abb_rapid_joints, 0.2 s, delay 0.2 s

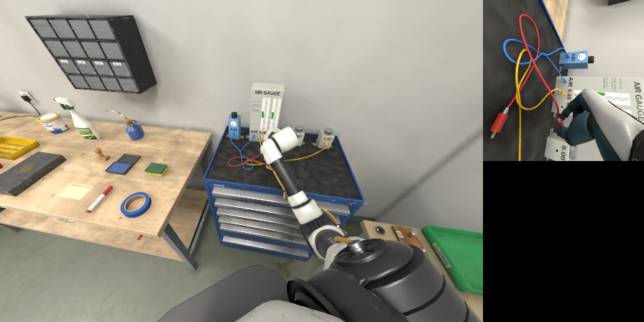R joints 19 27 103 2 -71 -28, 540 -462 91, 21 -66 -72, 96 29 1, 2, tips 13 34 124, 16 56 126, 6 45 63, -10 43 56, -22 42 51. Torso joints 427. Base. Camera 67 -41 574, 64 -32 -70, -44 -90 0
MoveAbsJ [18.8,26.9,102.9,2.0,-71.3,-28.3], vmax, fine, tool0;
g_MoveTo 2.0;
Set_thumb [13.5,33.7,124.5];
Set_index [16.2,56.4,125.6];
Set_middle [6.5,45.1,62.5];
Set_ring [-10.3,43.2,56.1];
Set_little [-21.7,41.6,50.9];
Set_torso [426.7];
Set_base [0.0,0.0,0.0];

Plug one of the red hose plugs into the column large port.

MoveAbsJ [21.0,38.2,96.7,34.9,-61.6,-51.4], vmax, fine, tool0;
g_MoveTo 0.0;
Set_thumb [15.7,50.8,118.6];
Set_index [19.0,40.0,118.9];
Set_middle [6.5,45.0,62.4];
Set_ring [-10.4,43.5,56.0];
Set_little [-21.2,40.9,51.1];
Set_base [-0.1,0.0,0.0];
